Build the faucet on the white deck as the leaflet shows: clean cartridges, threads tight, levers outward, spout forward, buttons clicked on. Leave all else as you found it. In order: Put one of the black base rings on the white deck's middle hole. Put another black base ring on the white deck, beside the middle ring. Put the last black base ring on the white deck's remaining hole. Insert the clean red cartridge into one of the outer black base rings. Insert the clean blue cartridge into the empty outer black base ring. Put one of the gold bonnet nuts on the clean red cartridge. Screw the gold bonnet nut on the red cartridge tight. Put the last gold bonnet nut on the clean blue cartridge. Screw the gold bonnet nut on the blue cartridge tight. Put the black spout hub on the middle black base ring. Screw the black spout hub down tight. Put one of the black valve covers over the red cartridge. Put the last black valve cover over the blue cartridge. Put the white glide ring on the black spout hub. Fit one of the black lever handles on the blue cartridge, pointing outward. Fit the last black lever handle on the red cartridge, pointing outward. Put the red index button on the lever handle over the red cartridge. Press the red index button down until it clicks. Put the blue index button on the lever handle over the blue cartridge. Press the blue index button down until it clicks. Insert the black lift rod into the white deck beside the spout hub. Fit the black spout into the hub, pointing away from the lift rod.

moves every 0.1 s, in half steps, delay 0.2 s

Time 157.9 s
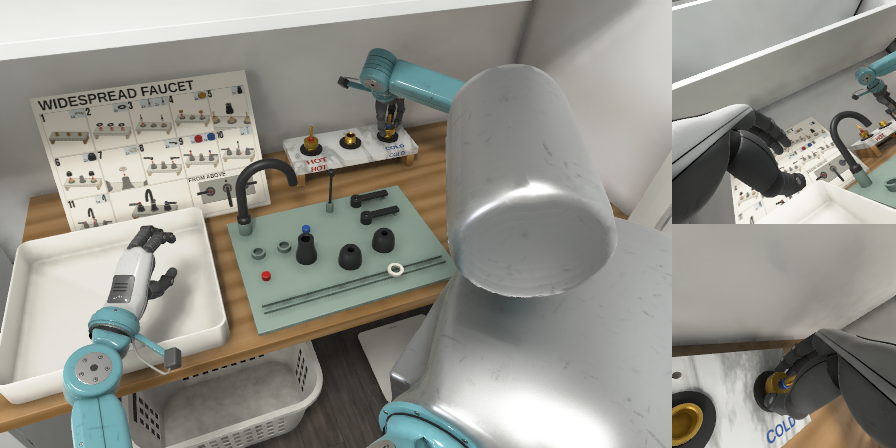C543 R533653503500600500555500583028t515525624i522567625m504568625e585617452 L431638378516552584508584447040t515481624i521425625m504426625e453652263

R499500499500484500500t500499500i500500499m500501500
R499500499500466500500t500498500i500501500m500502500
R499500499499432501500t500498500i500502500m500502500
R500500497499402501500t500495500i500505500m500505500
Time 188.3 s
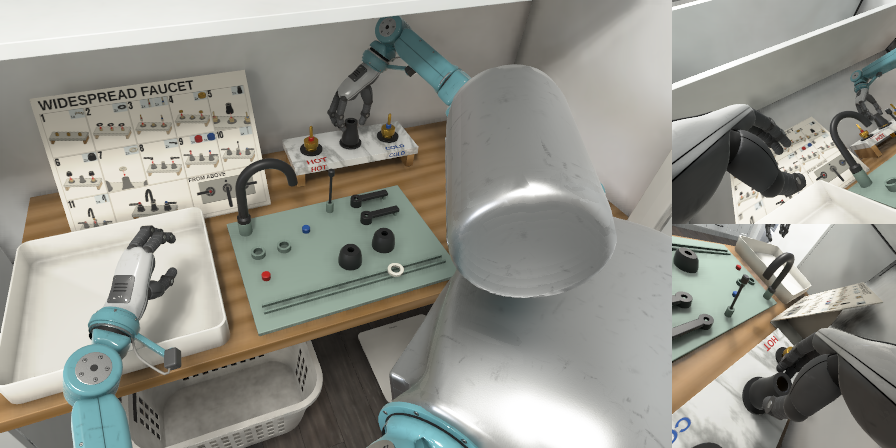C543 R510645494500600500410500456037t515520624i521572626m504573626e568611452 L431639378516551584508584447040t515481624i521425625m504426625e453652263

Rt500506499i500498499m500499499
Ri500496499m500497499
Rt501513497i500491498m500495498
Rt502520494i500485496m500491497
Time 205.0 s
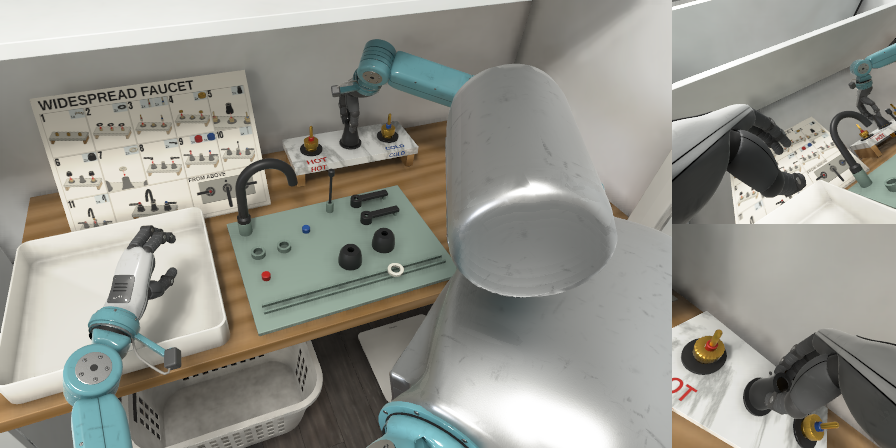C543 R508645495499600500483500598025t515526624i521565625m504567625e583613453 L431639378516552584508584447040t515481624i521425625m504426625e453652263

R501500499500546500500
hold
hold
hold
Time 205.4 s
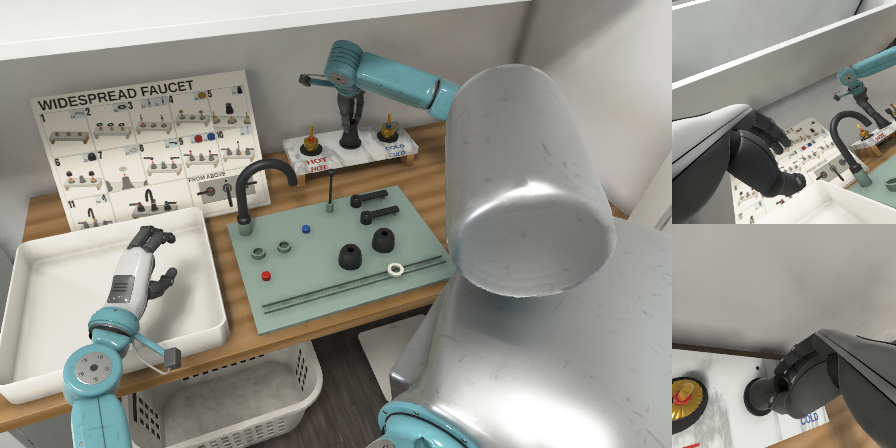C543 R509645495500600500537500593025t515526624i521565625m504567625e568613451 L431639378516552584508584447040t515481624i521425625m504426625e453652263

Rt501514496i499491497m500494498
R500500497499496499500t500503500i500498500m500499500
R500500497499486499500t500499500i500501500m500501500
R500502497500470500500t500499500i500501500m500501500
R500502497500438500500t500498500i500501500m500502500e561496508
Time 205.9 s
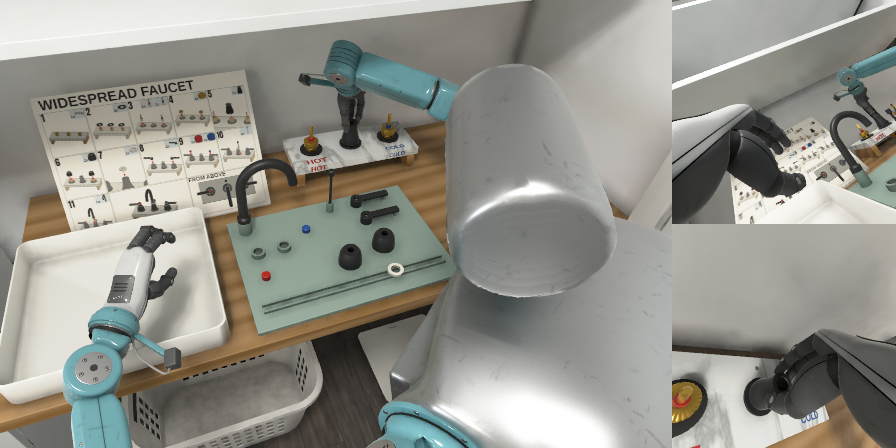C543 R509645495500600500537500593026t515525624i522566625m504567625e568613451 L431639378516552584508584447040t515481624i521425625m504426625e453652263

R500500497500408500500t500497500i500501500m500502500
R501500496500394500500t500496500i500505500m500505500
R501500496500392500500i499506500m500504500
R501500499499392501500
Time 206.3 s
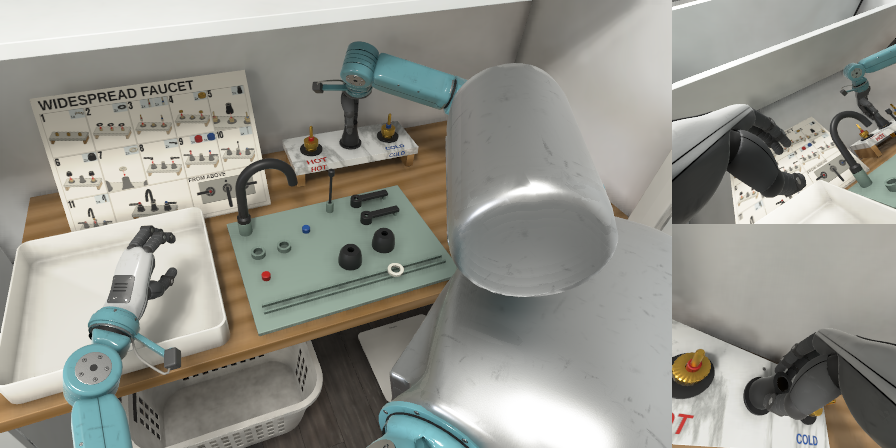C543 R509645495500600500496500600031t515523624i522569626m504570626e580613453 L431638378516551584508584447040t515481624i521425625m504426625e453652263

R503498500499392501500i500501500
R504498501499394501500
R503500503499396501500
R503500503500396500500
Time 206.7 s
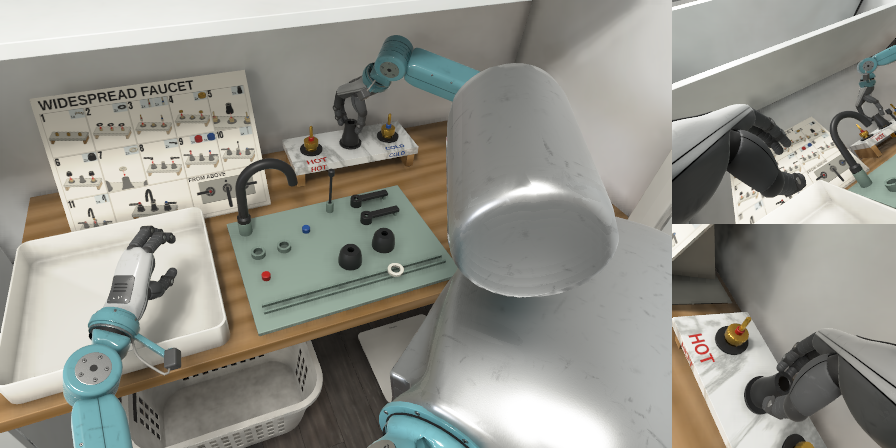C543 R509645494501600500426501567039t515520624i521574626m504574626e593613452 L431639377516551584508584447040t515481624i521425625m504426625e453652263

R501500501500396500500
R500500500501406501500
R500500500501418501500
R503500500500438500500
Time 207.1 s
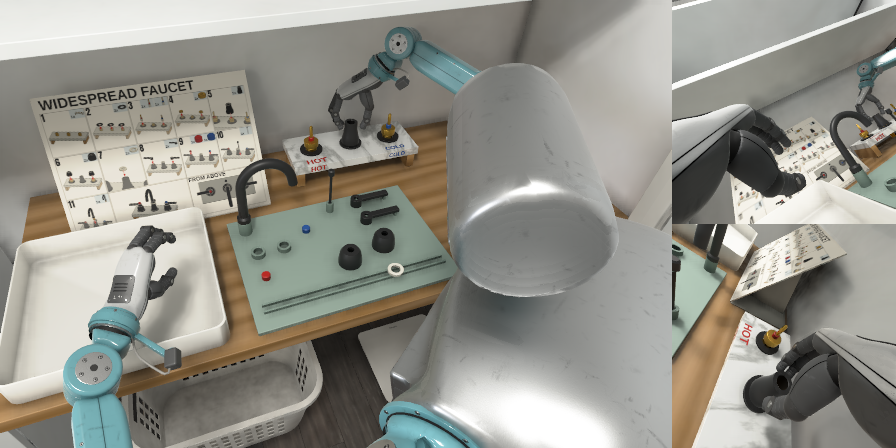C543 R510645495501600500400501499039t515520624i521574626m504574626e585614453 L431639378516552584508584447040t515481624i521425625m504426625e453652263

R501498499500468500500
hold
R503500503501500499500
hold
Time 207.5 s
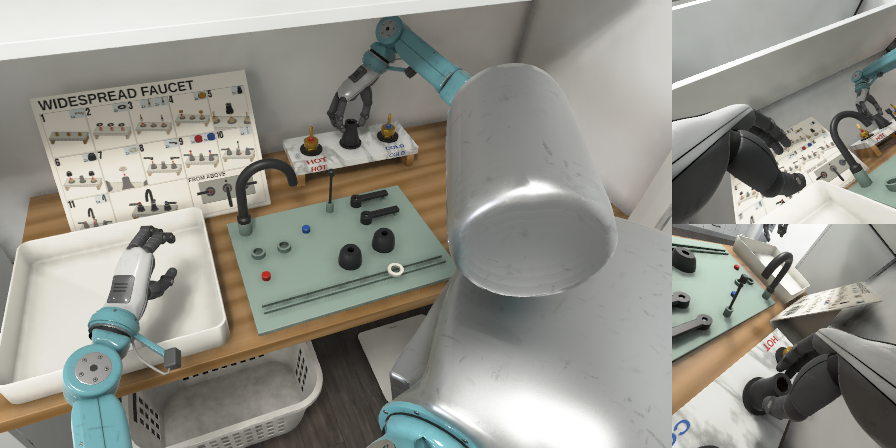C543 R510645494499600499410499456039t515520624i521574626m504574626e569610452 L431639378516552584508584447040t515481624i521425625m504426625e453652263

hold
Rt500505500i500494500m500494500
hold
Rt500505500i500494499m500494499
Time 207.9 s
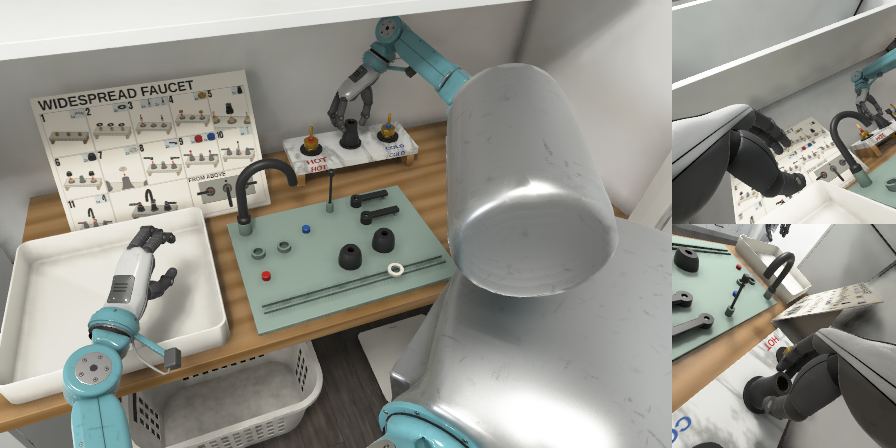C543 R510645494500600500410500456039t515520624i521574626m504574626e569610452 L431639378516551584508584447040t515481624i521425625m504426625e453652263

Rt500504500i500494499m500499499
Rt500501500i500499500
Rt500506499i499496499m500496499
Rt501514496i499490497m500493498
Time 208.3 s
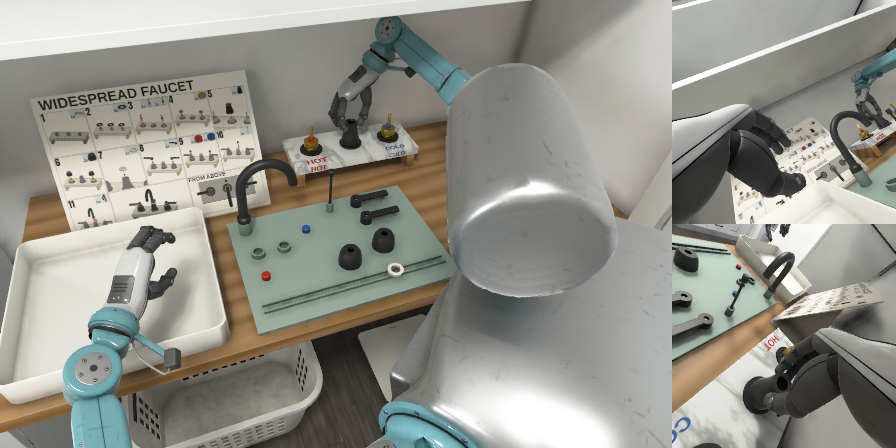C543 R510645494500600500410500456028t515526624i521568626m504569625e569610452 L431639378516551584508584447040t515481624i521425625m504426625e453652263

Rt502521493i499485495m501491497
R500500500500508500500
R500500500500526500500m500491498e548510506
R500500500500552500500
R500500500500578500500t501520494
R499500501500596500500
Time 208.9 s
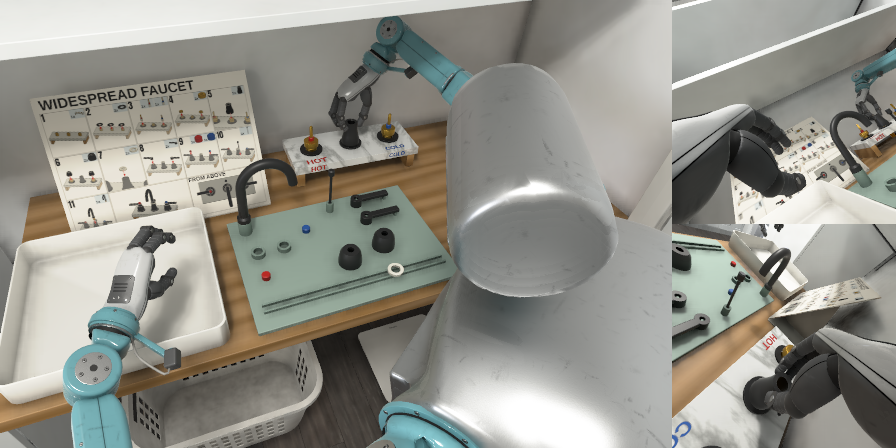C543 R510645494500600500407500463025t516527624i521566625m504567625e573611452 L431639378516551584508584447040t515481624i521425625m504426625e453652263

R499502501500602500500
R499502501500602500500
R499502501500604500500
R499502501501606501500
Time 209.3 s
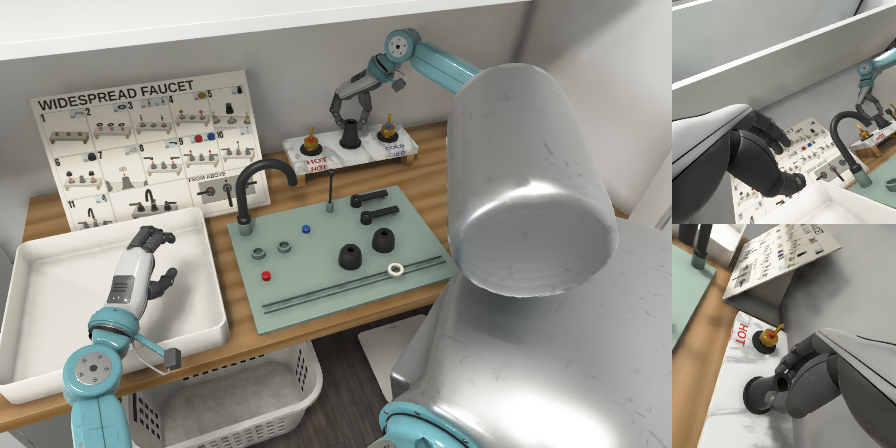C543 R509645494501600500403501525025t516527624i521566625m503567626e591614452 L431639377516551584508584447040t515481624i521425625m504426625e453652263

R499502501501608501500e470494504
R500502503500608500500
R500502503500608500500
R500500503500606500500
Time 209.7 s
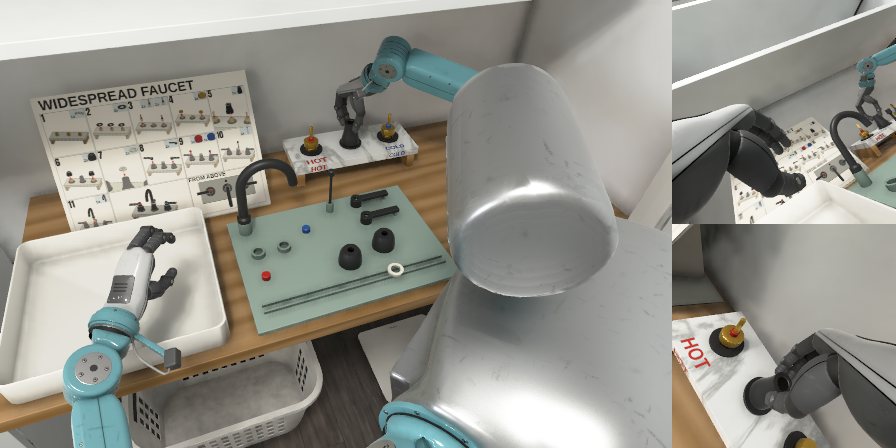C543 R509645494500600500447500585025t515527624i521566625m503567626e590613452 L431639378516551584508584447040t515481624i521425625m504426625e453652263

R501500501500596500500
R501500501500578500500e424490493
R500500500500546500500
hold
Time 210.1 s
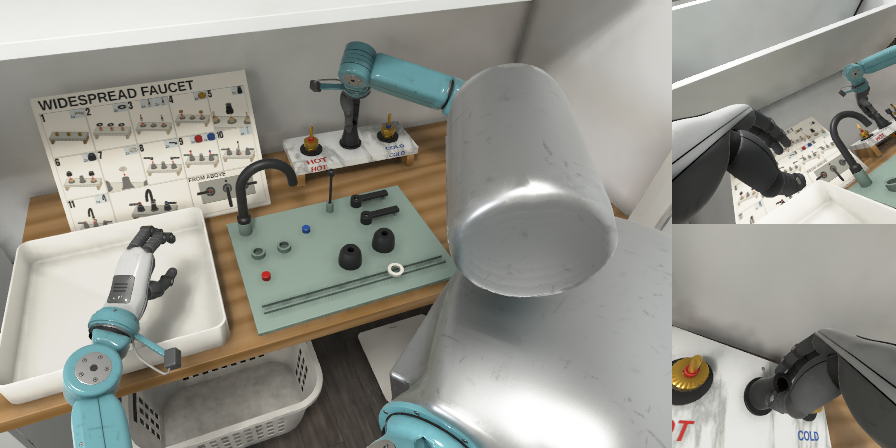C543 R508645495500600500511500599025t515527624i521566625m503567626e574613452 L431639378516552584508584447040t515481624i521425625m504426625e453652263

R501500499
hold
Rt501513497i500491498m501494498
R501500499499496499500t500503500i500498500m500499500
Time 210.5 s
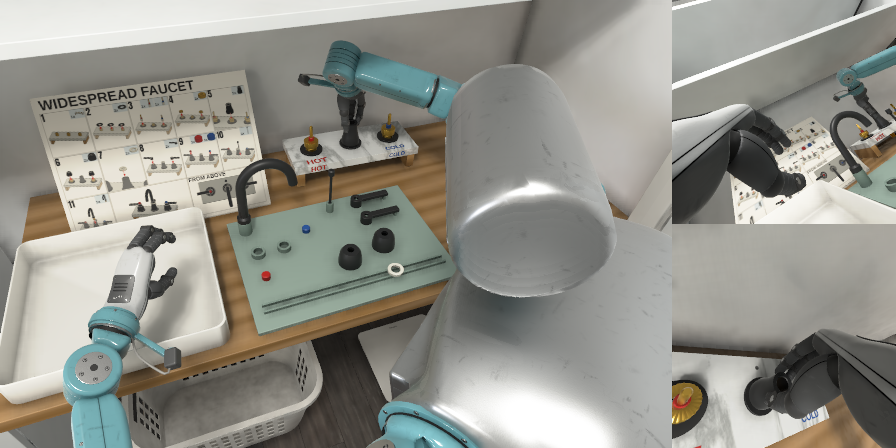C543 R509645495500600500538500592025t515527624i521566625m503567626e568612451 L431639378516552584508584447040t515481624i521425625m504426625e453652263

R501500499499492499500t500499500i500501500m500501500
R499502499500482500500t500499500i500501500m500501500
R499502499500462500500t499498500i500502500m500502500
R500502497499430501500t499498500i500502500m500503500
R500500497499404501500t499496500i500504500m500505500
